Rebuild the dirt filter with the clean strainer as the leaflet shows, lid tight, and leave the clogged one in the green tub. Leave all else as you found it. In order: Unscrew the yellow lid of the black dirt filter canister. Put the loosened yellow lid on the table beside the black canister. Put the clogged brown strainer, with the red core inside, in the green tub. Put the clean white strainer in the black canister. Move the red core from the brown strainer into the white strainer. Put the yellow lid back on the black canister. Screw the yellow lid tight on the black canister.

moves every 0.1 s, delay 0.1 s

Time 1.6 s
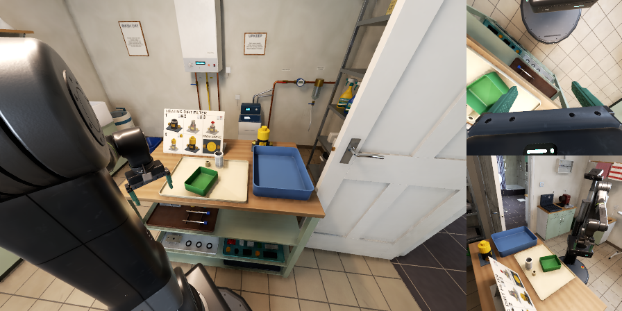C535 R424614352500600500424500435110e456509278

hold
R500498500
R500493500e500494500
R500487499e500486500
R500481499e500480500
R500477499e501479499
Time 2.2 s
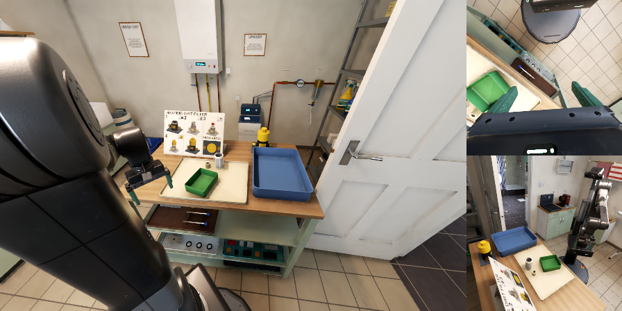C535 R424614352500600500424500435110e456509278

R500474500e502479498
R500476500e501480499
R500479500e500480500
R500480500e500480500
R500481500e500480500
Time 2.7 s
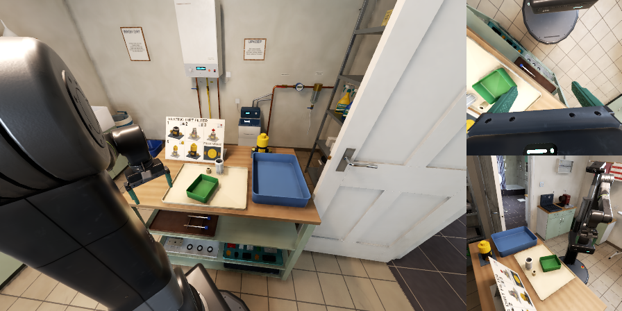C535 R424612352500600500424500435110e456509277

R500480500e500480500
R500479499e500480500
R500479499e500479500
R500479500e500479500
R500481500e499479501
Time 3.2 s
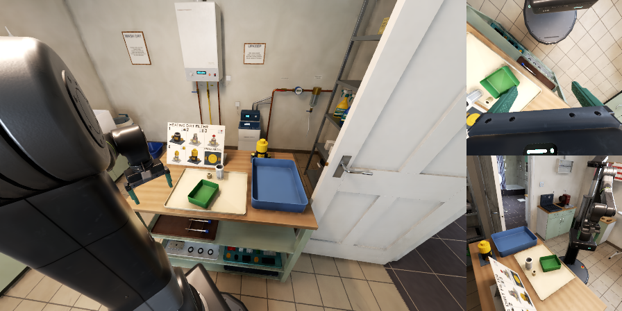C535 R424612352500600500424500435110e456509277

R500480500e500479501
R500479500e500479500
R500481499e500480500
R500485499e498480502
R500491500e498485503
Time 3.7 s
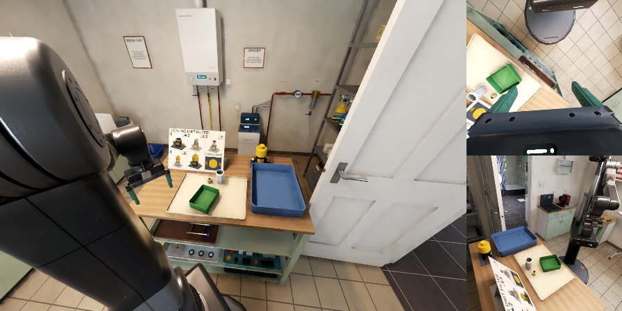C535 R423613352500600500424500435110e456509278

hold
hold
hold
hold
hold
B500498498
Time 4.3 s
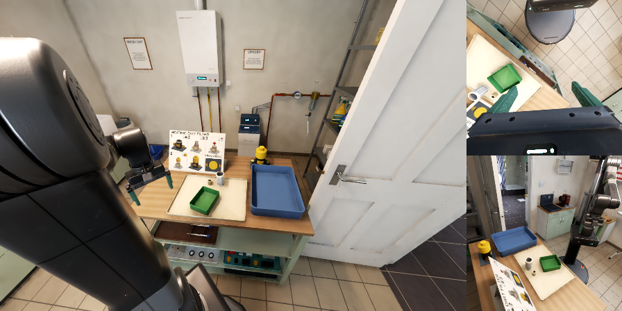C535 R424614352500600500424500435110e456509278

B500491489
B501480475
B501468461
B500458449
B500451439
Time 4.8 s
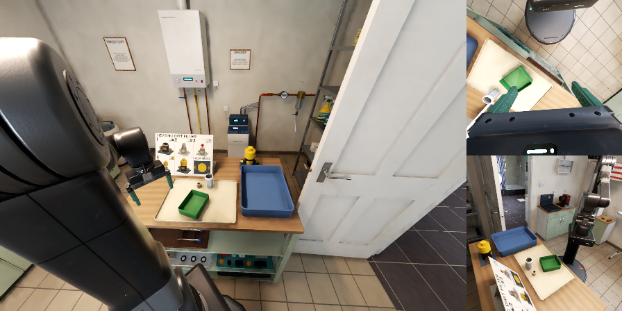C534 R424614352500600500424500435110e456509279

B500445432
B499442428
B499441427
B499443429
B500447435
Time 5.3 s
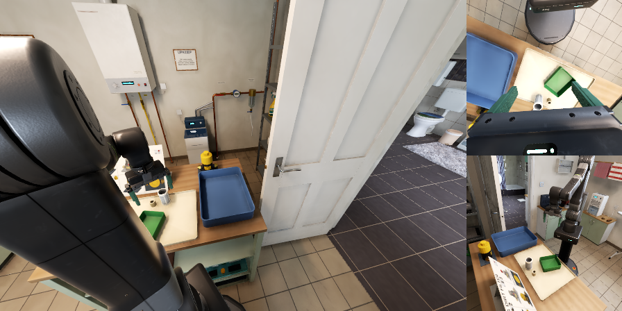C535 R424614352500600500424500435110e456509278

R500499498 B500454444
B500463455
B500474467
B501486481
hold
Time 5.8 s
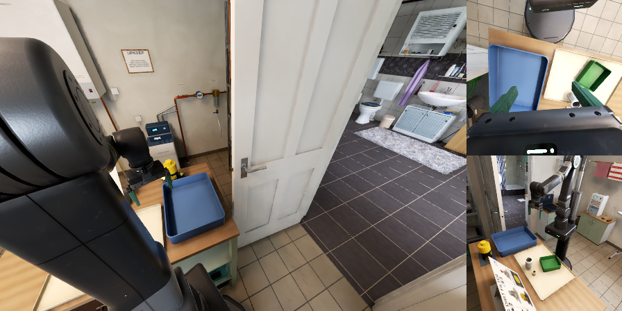C535 R423614351500600500424499435110e455509277

hold
hold
hold
hold
hold
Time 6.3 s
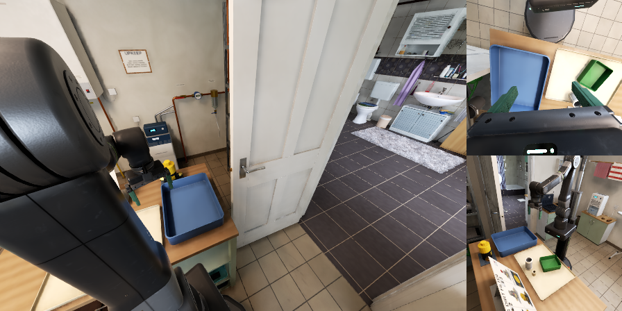C535 R424614352500600500424500435110e456509278

hold
R496504514500513500490
R491508529500527500500
R486512542500537500500
R485513548500543500500
R484514550501545500500
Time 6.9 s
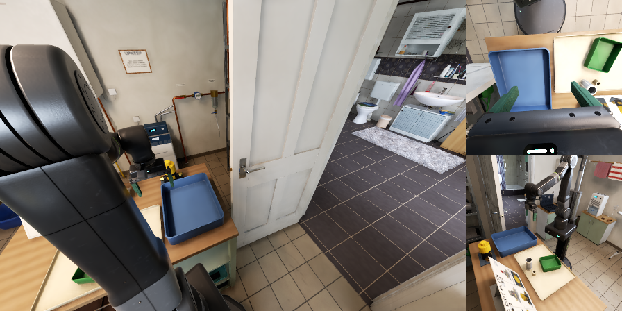C535 R419618365500600499404500473100e446512294

R484514550501546500500
R484514550501547500500
R484514551501547500500
R484514551501546500500
R484514550501546500500
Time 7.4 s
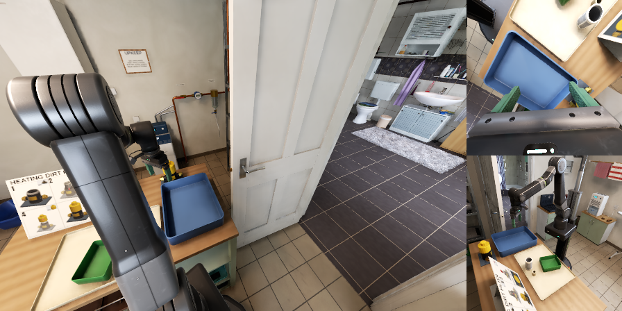C535 R411626393501600499418501557100e434523319

R485514550501547501500
R485514550501547501500
R484513550501546500500
R484513550501546500500
R484514550501547500500
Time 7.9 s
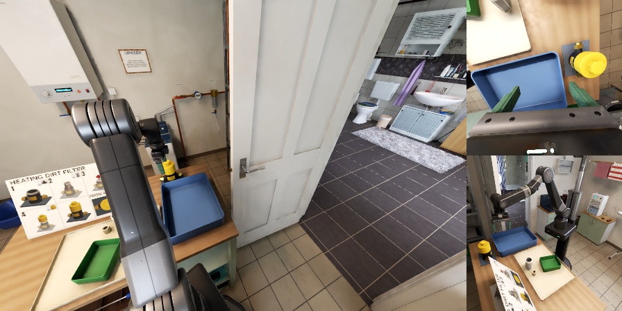C535 R402634421500600499491501600100e425541341

R484514550501547500500
R484513548501545500500
R486512545501542500500
R489509535501533500500
R492506523501523501500
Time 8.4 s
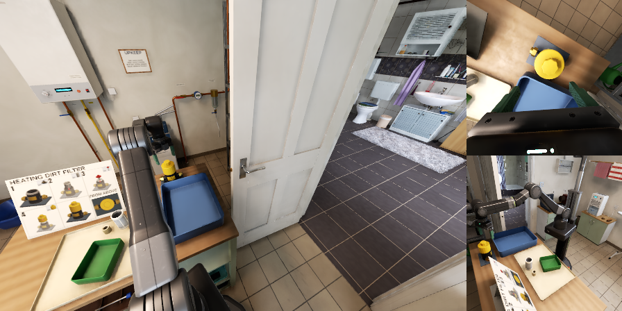C535 R395642447501600499567500574100e418568360

R496502511501512501500
R499500502501504500500
hold
hold
R500499499
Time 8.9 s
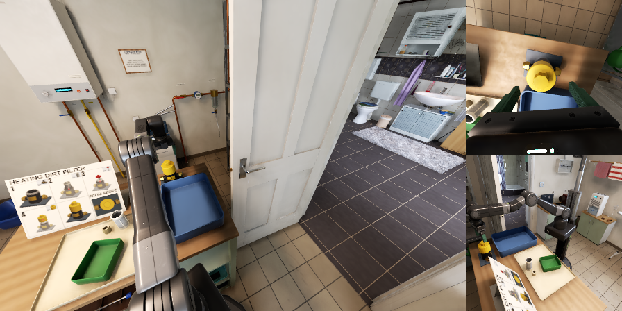C535 R393643452500600500578500562100e417573363

hold
R498506498
R495519496500499500500
R494532496
R497541497
R500540498
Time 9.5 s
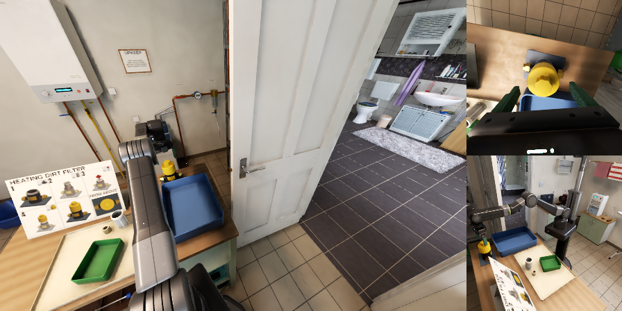C535 R391653451500600500578500563100e416577364

R500530498
R500517498
hold
hold
R500499499
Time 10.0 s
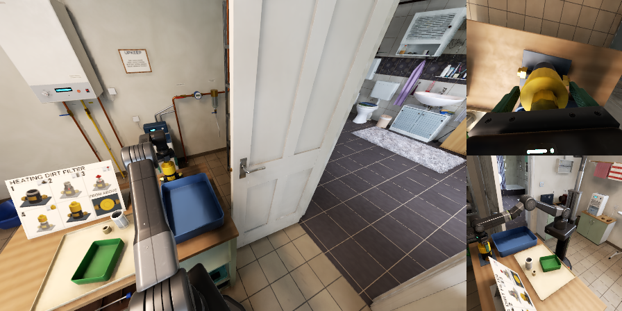C535 R391665451500600500578500563100e415580365

R500499499500500500466
hold
hold
hold
hold
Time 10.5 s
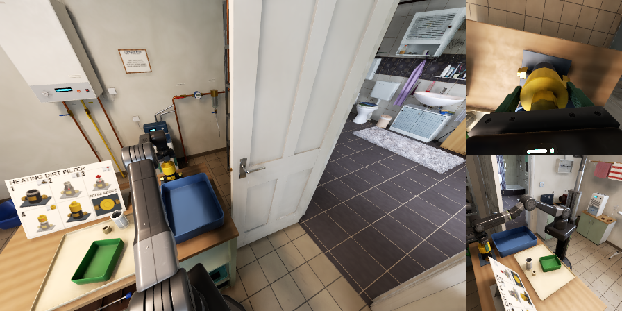C535 R391665451500600499578500563080e415581365

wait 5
R501498498
hold
hold
R501498498500489500500
R501498497500477500500
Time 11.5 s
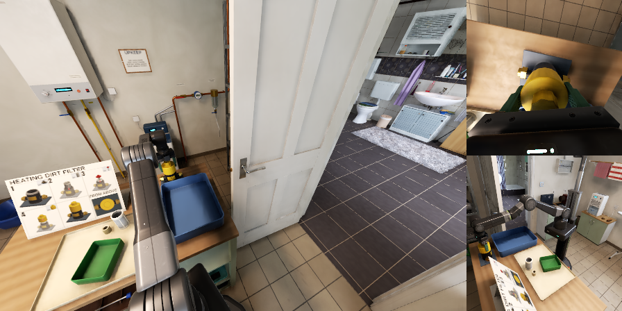C535 R391665451500600499577500564080e415580365

R501498497500463500500
R501498497500452500500
R501498498500446500500
R501498498500446500500
R501498498500446500500
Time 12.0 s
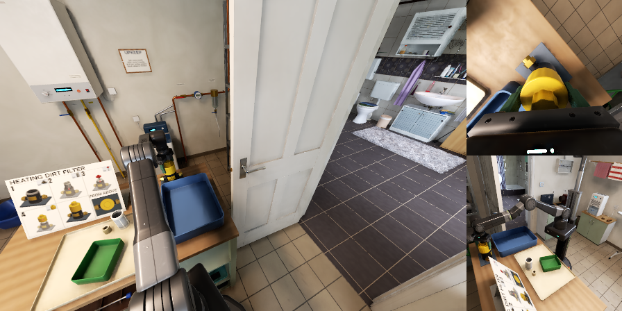C535 R391665450500600500508500600080e415580364

R501498498500446500500
R501498499500446500500
R501498499500446500500
R501498499500446500500
R501498499500446500500
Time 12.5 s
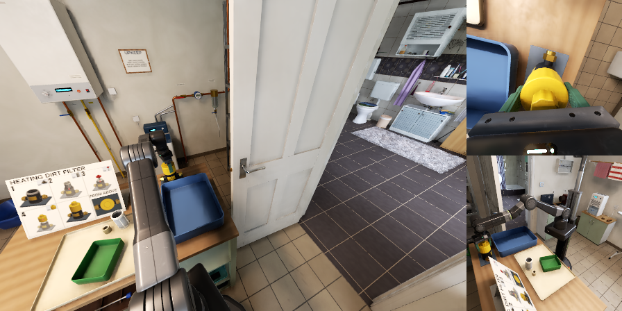C535 R391665450500600500420500560080e415579364

R501498500500446500500
R501498500500446500500
R501498500500446500500
R500498500500446500500
R500498500500446500500
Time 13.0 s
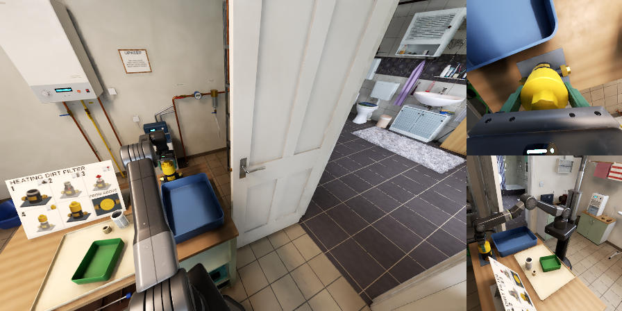C535 R392665450500600500406500465080e415579364

R500498500500446500500
R500498500500446500500
R499498500500446500500
R499498500500446500500
R499498499500446500500
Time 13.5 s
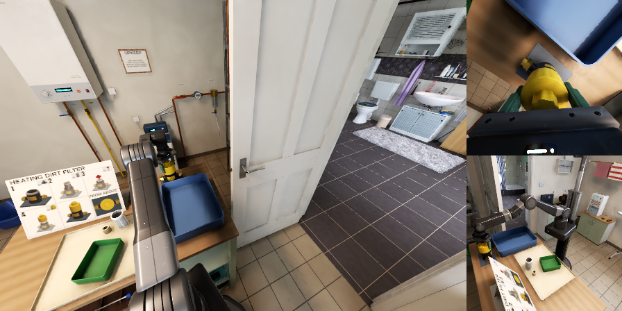C535 R392665450500600500480500402080e415579365

R499498499500446500500
R499498499500446500500
R499498499500446500500
R499498498500447500500
R499498498500447500500
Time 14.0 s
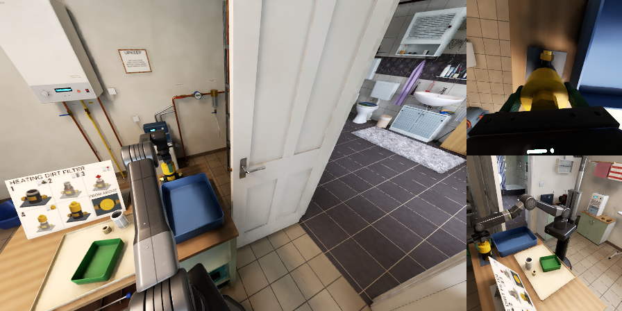C535 R392664451500600500572500431080e415579364

R499498498500446500500
R499498498500446500500
R499498497500451500500
R500498497500469500500
hold
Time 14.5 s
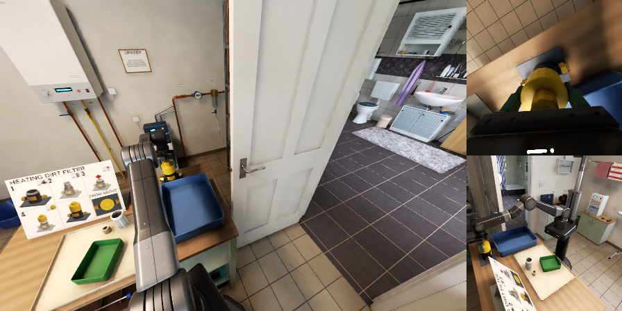C535 R392664451500600499599500517080e415580364

hold
hold
R500499498500500500500
hold
hold
hold
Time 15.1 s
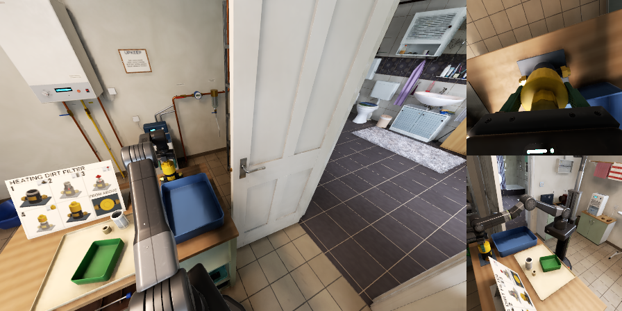C535 R391664451500600499598500522080e415580365

hold
hold
hold
hold
R500499498500500500514
R500499498500500500509
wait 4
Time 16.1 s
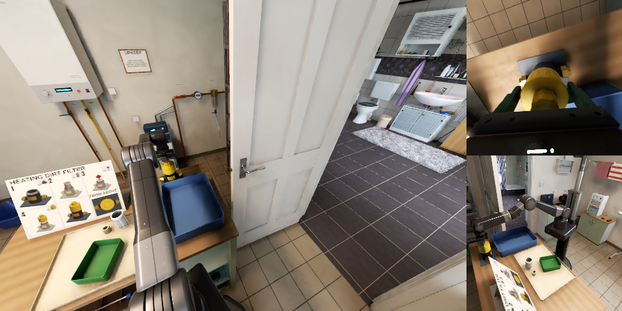C535 R391664451500600499598500522089e415580365

R500499499500505500500
R500499498501525500500
R501499498501544500500
R500498498500552500500
R500498498500553500500
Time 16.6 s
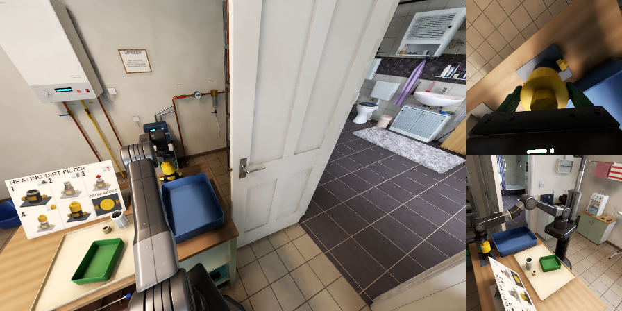C535 R392664451500600500595500468089e415579365

R500499498500554500500
R500499498500554500500
R500499499500553500500
R500498499500553500500
R500498499500553500500
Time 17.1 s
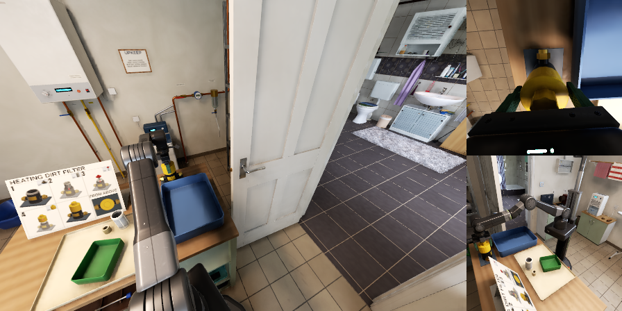C535 R391664450500600500523500403089e415579364

R500499498500553500500
R500499498500553500500
R500499499500554500500
R500499499500554500500
R501499498500553500500
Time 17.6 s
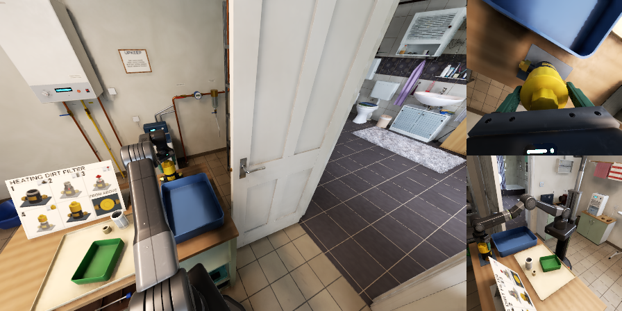C535 R391664450500600500430500429089e415579364

R500499498500553500500
R500499499500553500500
R500499499500553500500
R500499499500553500500
R500499498500553500500
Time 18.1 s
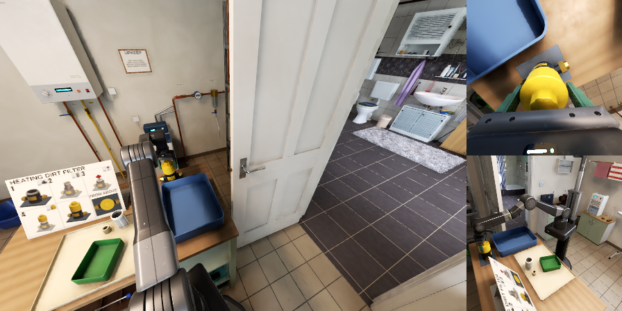C535 R391664450500600500402500521089e415579364

R500499498500554500500
R500498499500554500500
R500499499501548500500
R500499498501528500500
R500499498500509500500
